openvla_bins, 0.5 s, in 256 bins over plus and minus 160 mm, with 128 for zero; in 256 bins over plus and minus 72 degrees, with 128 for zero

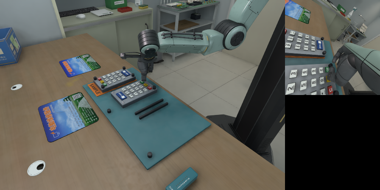R 6 -86 866, 2 78 62, -1 -62 78, 7, tips 22 38 129, 24 75 131, 8 52 89, -13 48 80. Base. Camera 522, -2 -78 -62

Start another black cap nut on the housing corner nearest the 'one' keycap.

132 188 49 127 73 84 15 128 128 128 128 128 128 128 128 128 128 128 128 128 128 128
